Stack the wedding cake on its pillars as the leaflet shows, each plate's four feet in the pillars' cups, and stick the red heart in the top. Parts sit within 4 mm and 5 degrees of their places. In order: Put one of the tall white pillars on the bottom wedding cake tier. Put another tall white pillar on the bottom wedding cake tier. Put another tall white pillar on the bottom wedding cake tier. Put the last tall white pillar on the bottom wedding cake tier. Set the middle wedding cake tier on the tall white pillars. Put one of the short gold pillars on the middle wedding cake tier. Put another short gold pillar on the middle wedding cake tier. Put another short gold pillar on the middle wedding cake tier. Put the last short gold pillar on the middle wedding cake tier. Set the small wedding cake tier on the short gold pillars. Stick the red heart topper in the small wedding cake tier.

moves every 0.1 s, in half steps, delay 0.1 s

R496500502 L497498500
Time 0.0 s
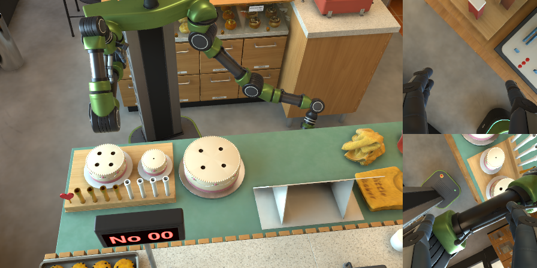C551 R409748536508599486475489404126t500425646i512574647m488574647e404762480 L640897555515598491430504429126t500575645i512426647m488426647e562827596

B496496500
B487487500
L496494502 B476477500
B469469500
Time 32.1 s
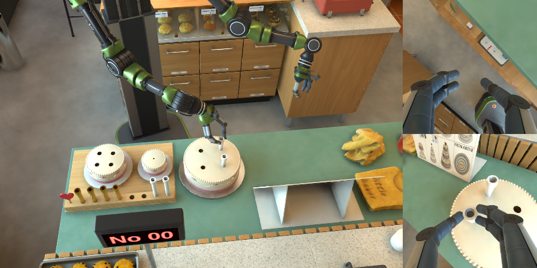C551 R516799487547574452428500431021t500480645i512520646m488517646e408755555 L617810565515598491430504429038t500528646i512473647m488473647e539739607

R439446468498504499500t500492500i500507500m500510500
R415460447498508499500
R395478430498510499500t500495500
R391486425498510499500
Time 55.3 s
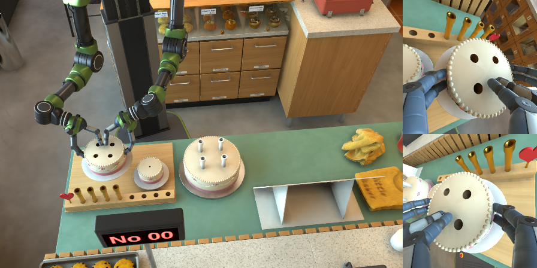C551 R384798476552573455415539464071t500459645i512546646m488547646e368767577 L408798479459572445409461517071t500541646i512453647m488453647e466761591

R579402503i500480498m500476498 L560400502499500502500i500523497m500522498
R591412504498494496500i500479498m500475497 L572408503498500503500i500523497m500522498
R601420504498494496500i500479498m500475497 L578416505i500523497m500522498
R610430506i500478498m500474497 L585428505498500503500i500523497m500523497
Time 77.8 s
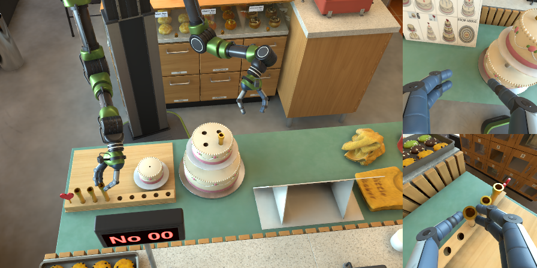C551 R400803433457570443420499560019t500481646i512519647m488515647e381763557 L552788515508574434401500488064t500541646i512460647m488460647e497763606

R548386523500492500500i500495499
R574400534500488500500t500507498i500495499m500495499
R596416545500486500500t500508497m500495498
R605424550500486500500i500493498m500494498
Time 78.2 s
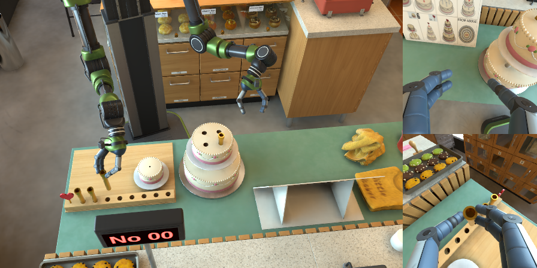C551 R407784436460570441417500556017t500483645i512518646m488515646e382763557 L552788516508574434401500488064t500541646i512460647m488460647e497763607

R609430550500484500500t500507498
R611434551500482500500t500506498i500494498m500495498
R613438553500482500500t500505499i500495499m500496499
R614442554501482498500
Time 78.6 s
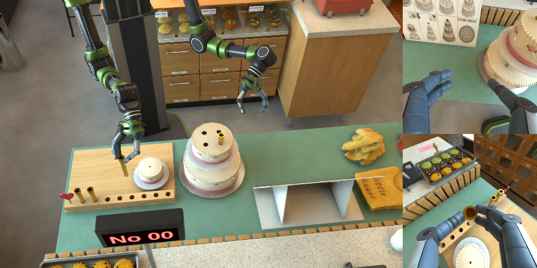C551 R426772444465570437412500548017t500483645i512518646m488515646e387762557 L552788516508574434401500488064t500541646i512460647m488460647e497763606

R615444552501480498500
R615446552500480500500
R617448553500480500500
R617450553500480500500
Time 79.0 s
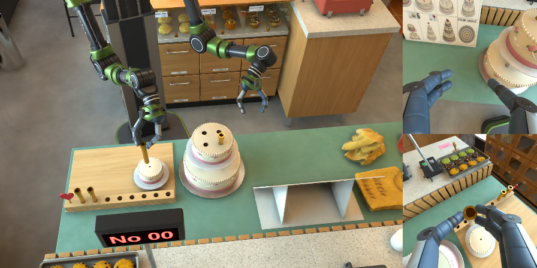C551 R447762453473570434407499538017t500482645i512518647m488515647e395760556 L552788516508574434401500488064t500541646i512460647m488460647e497763606

R617452556501480498500
R619454555501480498500
R619456555501480498500
R619458555500480500500
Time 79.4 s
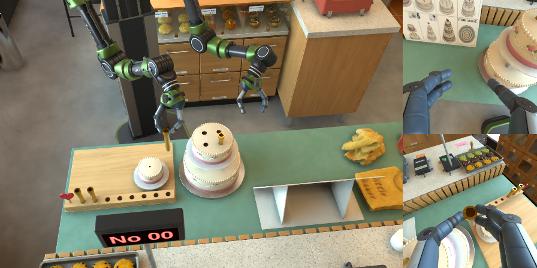C551 R468754462481570431404499527017t500482645i512518647m488515647e404756555 L552788516508574434401500488064t500541646i512460647m488460647e497763607

R620462556500480500500
R620466556498482499500
R622474557500482497500
R620482556501484498500
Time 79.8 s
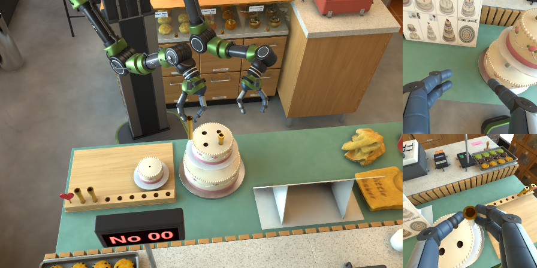C551 R489748471488570429401499516017t500482645i512518647m488515647e415751555 L552788516508574434401500488064t500541646i512460647m488460647e497763607

R611500551501484498500
R596514545500488500500
R565526533500490500500t500507498i500494498
R535528520t500507497i500493497m500495498
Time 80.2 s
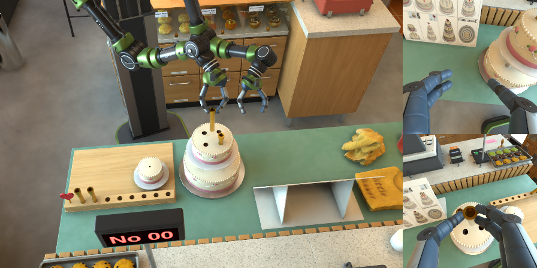C551 R509747479494570429400499507017t500482645i512518647m488515647e425745556 L552788516508574434401500488064t500541646i512460647m488460647e497763607

R513520509t500506498i500494498
R502510504t500505498i500495498m500496499
Rm500497499
R497500500500500497500
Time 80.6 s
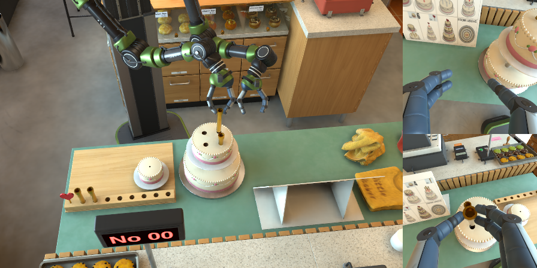C551 R514751482496570429400499505017t500482645i512518646m488515646e426745558 L552788516508574434401500488064t500541646i512460647m488460647e497763607

hold
hold
R496496502
R496500505502500501500
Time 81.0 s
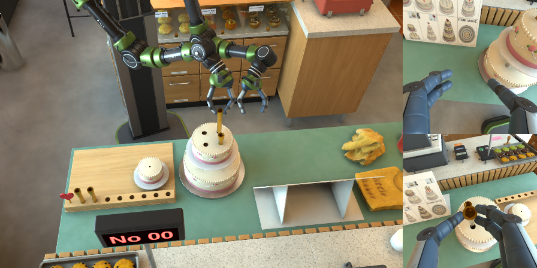C551 R514751482497570428400500505017t500482645i512518646m488515646e426745558 L552788516508574434401500488064t500541646i512460647m488460647e497763607

R497508510504500501500
R498516513506500499500
R497524510
R495532506
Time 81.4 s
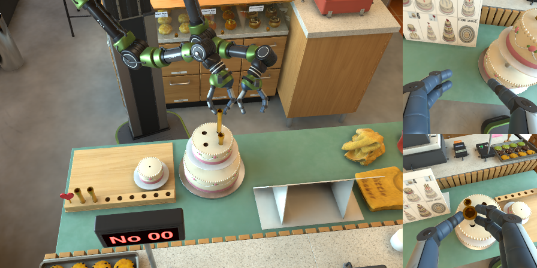C551 R514753483497571430400500505017t500482645i512518646m488515646e426745558 L552788516508574434401500488064t500541646i512460647m488460647e497763607

R496544502
R496558502
R497572500
R496572502
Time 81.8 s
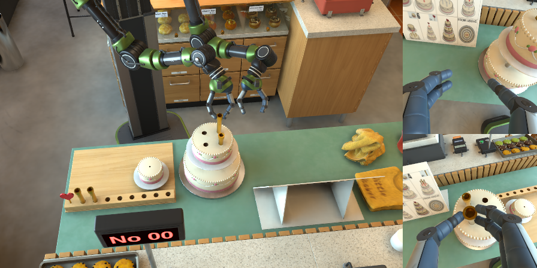C551 R514763483497572430400500505017t500482645i512518646m488515646e423747559 L552788516508574434401500488064t500541646i512460647m488460647e497763607

R496558502
R496536502
hold
hold
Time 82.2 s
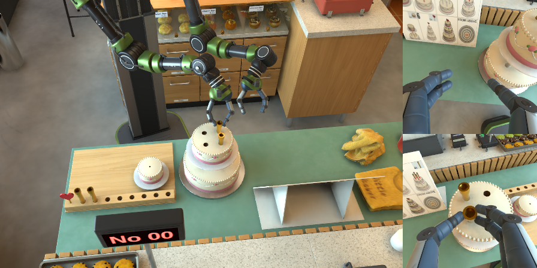C551 R514771483497572430400500505017t500482645i512518646m488515646e422749560 L552788516508574434401500488064t500541646i512460647m488460647e497763607

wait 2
Rt500503499i500497499m500498499
R497494500t500499500i500499500m500499500
R498486503t500498500i500502500m500502500
R495474504t500497500i500503500m500503500
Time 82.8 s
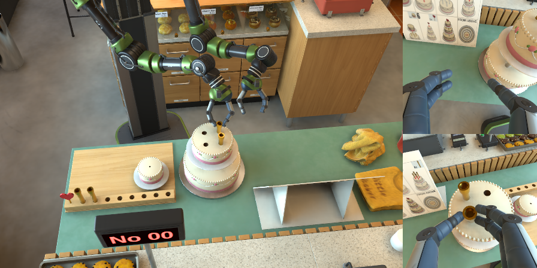C551 R514771483497572430400500505018t500481645i512518646m488515646e422749560 L552788516508574434401500488064t500541646i512460647m488460647e497763607

R486454505t500497500i500504500m500505500
R471440499500502500500t500493500i500508500m500510500
R437452484500506500500t500493500m500509500
R404478469500510500500m500507500
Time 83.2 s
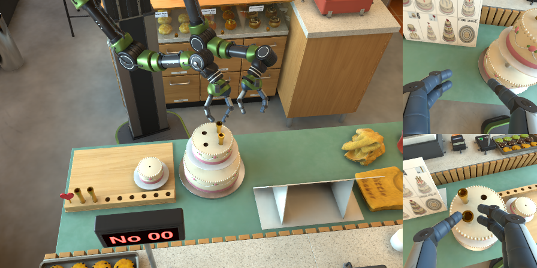C551 R512764483497572430400500505030t500476645i512524646m488522647e422749560 L552788516508574434401500488064t500541646i512460647m488460647e497763607

R380504457500514500500
R374516452499516502500
R375524451499516502500
R377528452499516502500
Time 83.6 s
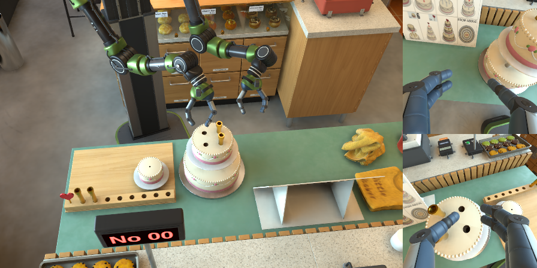C551 R492764476491572431401500513038t500472645i512527646m488527647e412754560 L552788516508574434401500488064t500541646i512460647m488460647e497763607

R378532450500518500500
R378532450500518500500
R378534450497518500500
R378536450497518500500
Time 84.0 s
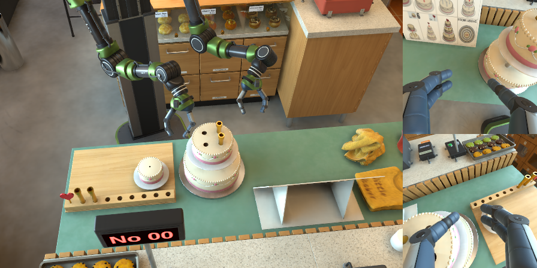C551 R472770467484572432403500523038t500472645i512527646m488527647e401759561 L552788516508574434401500488064t500541646i512460647m488460647e497763606

R378538450499520502500
R379538451499520502500
R379538451499520502500
R379540451499518502500
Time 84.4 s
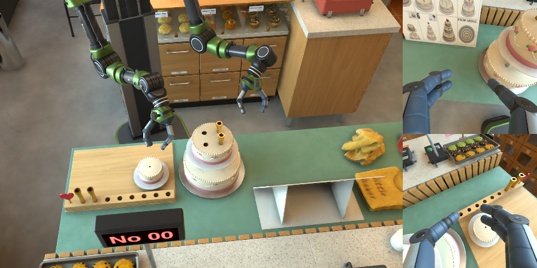C551 R451776459477571434406500533038t500472645i512527646m488527647e392762562 L552788516508574434401500488064t500541646i512460647m488460647e497763606

R379542451500518500500
R379542451498518499500
R381544453497518500500
R381544453499518502500
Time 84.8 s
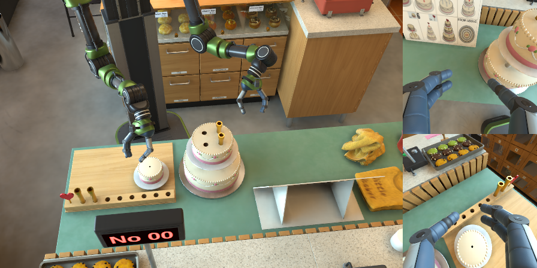C551 R428785449469571437410500544038t500472645i512527646m488527647e384764564 L552788516508574434401500488064t500541646i512460647m488460647e497763606

R382546451499518502500
R382546451500516500500
R384548452499516502500
R385548453497514500500
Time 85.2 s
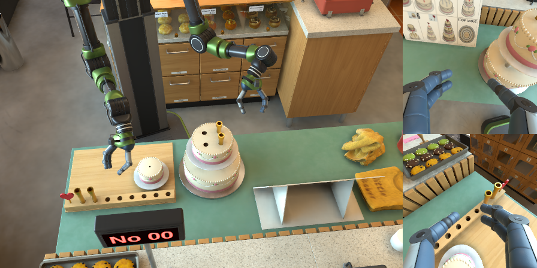C551 R410792442463571440415500552038t500472645i512527646m488527647e381765563 L552788516508574434401500488064t500541646i512460647m488460647e497763606

R393548457497512500500
R406546463500510500500
R432536475500508500500
R455526484
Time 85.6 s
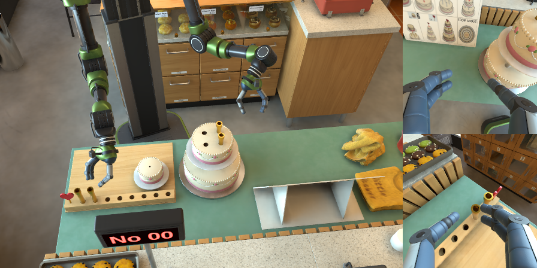C551 R392800434459570442419500558038t500472645i512527646m488527647e378764561 L552788516508574434401500488064t500541646i512460647m488460647e497763606

R478516493
hold
hold
R499498502
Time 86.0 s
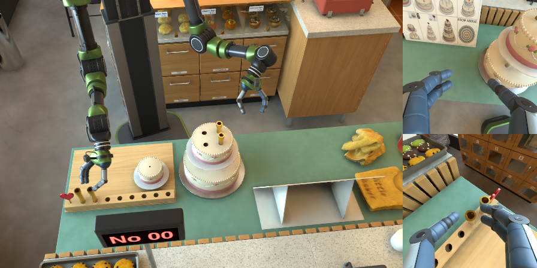C551 R388803433458570443419500559038t500472645i512527646m488527647e377764559 L552788516508574434401500488064t500541646i512460647m488460647e497763606

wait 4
R502498501
hold
hold
hold
R497506500
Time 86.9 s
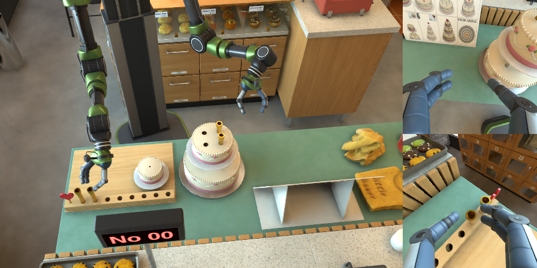C551 R389803433458570443419500559038t500472645i512527646m488527647e377764559 L552788516508574434401500488064t500541646i512460647m488460647e497763606

R496516499
R494530498
R492540497
R494538498
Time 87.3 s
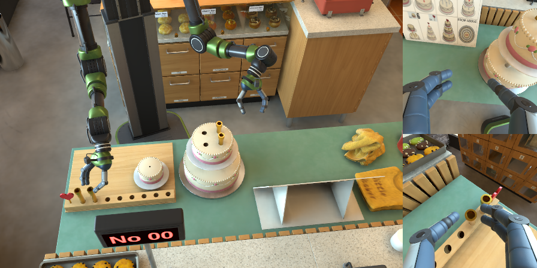C551 R388807432458570443419500559038t500472645i512527646m488527647e377764559 L552788516508574434401500488064t500541646i512460647m488460647e497763606

R496530499
hold
hold
R499502502
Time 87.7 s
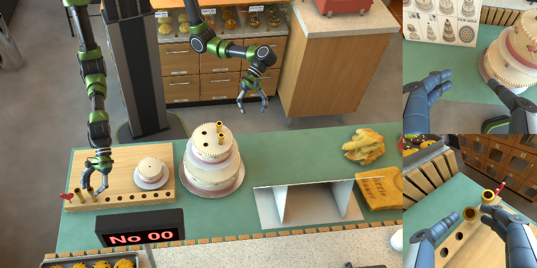C551 R388811432458570443419500559038t500472645i512527646m488527647e377764558 L552788515508574434401500488064t500541646i512460647m488460647e497763606

hold
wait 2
Rt500505500i500495500m500495500
hold
Rt500505500m500495500
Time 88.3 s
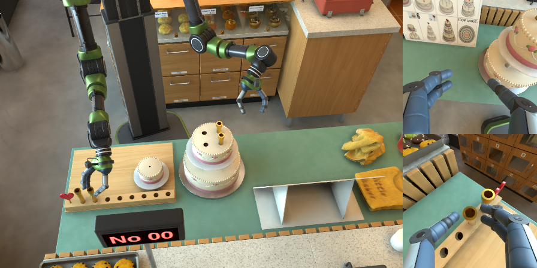C551 R388812432458570443419500559036t500473645i512526646m488526647e377764558 L552788516508574434401500488064t500541646i512460647m488460647e497763606

Rt500505500i500495500m500495500
Rt500505500i500495500m500495500
Rt500505500m500495500
Rt500505500i500495500m500495500
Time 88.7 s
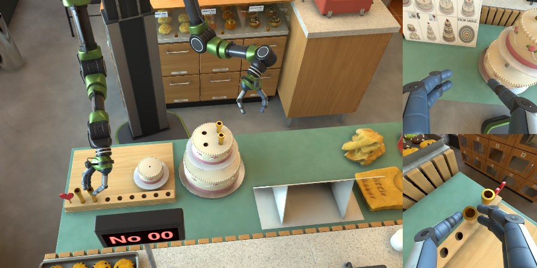C551 R388812432458570443419500559023t500480645i512520646m488520647e377764558 L552788516508574434401500488064t500541646i512460647m488460647e497763606

Rt500501500i500498500m500495500
R499492502t500499500i500500499m500495500
R499482502t500503499i500498499m500499499
R499460502t500508498i500496499m500498499
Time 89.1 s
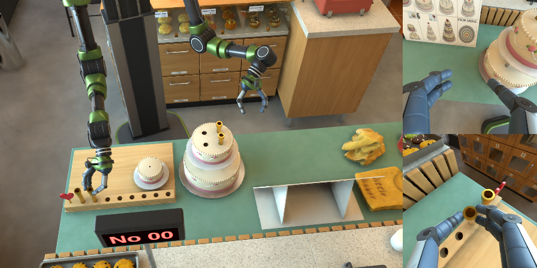C551 R388812432458570443419500559019t500481646i512518647m488515647e377764558 L552788516508574434401500488064t500541646i512460647m488460647e497763606

R499434502t500509497i500495499
R500406503m500496499
R505386504499498502500t500506498i500494498m500495498
R525384511500494500500i500493498
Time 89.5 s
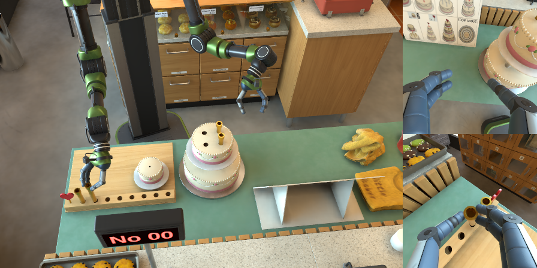C551 R388802432458570443419500559017t500483645i512519647m488516647e377764559 L552788515508574434401500488064t500541646i512460647m488460647e497763606

R555396520500488500500
R582412527500482500500t500507497i500493498m500495498
R600424533500480500500t500508497i500493498
R608432535500478500500i500492498m500494498
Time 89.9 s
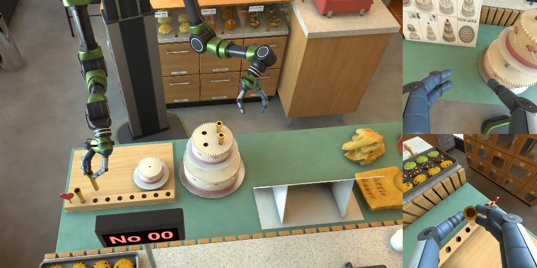C551 R398782435462570439415500553017t500483645i512518646m488515646e379764558 L552788516508574434401500488064t500541646i512460647m488460647e497763606

R612438537500476500500t500508497
R613442538500474500500
R613446538500474500500
R614448537500474500500
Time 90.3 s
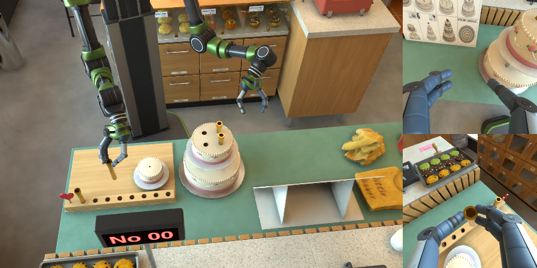C551 R415773440470570435409500542016t500483645i512518647m488515646e382763558 L552788516508574434401500488064t500541646i512460647m488460647e497763606

R614450537501472498500
R616452538501472498500
R616454538501472498500
R618456539500472500500
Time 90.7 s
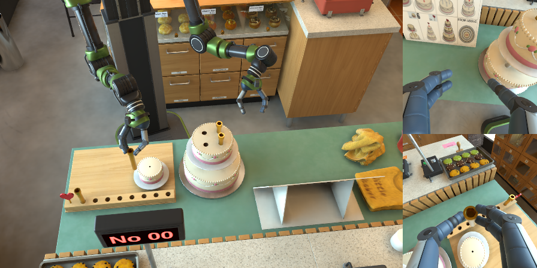C551 R435765446481570431404500527016t500483645i512518647m488515646e388762556 L552788516508574434401500488064t500541646i512460647m488460647e497763606

R616456538500472500500
R618458539500472500500
R618460539501472498500
R618462539501472498500
